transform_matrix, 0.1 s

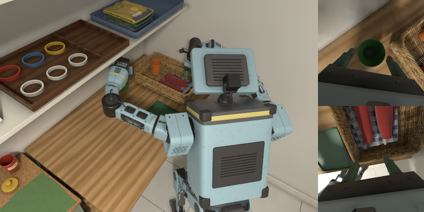R 524 47 1000, -1 0 -100, 74 -67 0, 70. L 652 450 898, 43 -2 -90, -3 -100 0, 94. Base. Camera -480 488 1867, 65 -17 -74, -18 -98 7
right matrix: 0.668 0.744 -0.007 0.524 0.744 -0.668 -0.004 0.047 -0.008 -0.003 -1.000 1.000; gripper: 0.070
left matrix: 0.901 -0.032 0.432 0.652 -0.027 -0.999 -0.018 0.450 0.433 0.004 -0.901 0.898; gripper: 0.094
base: 0.000 0.000 0.000

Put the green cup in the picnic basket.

left matrix: 0.900 -0.032 0.435 0.660 -0.028 -0.999 -0.015 0.449 0.436 0.001 -0.900 0.880
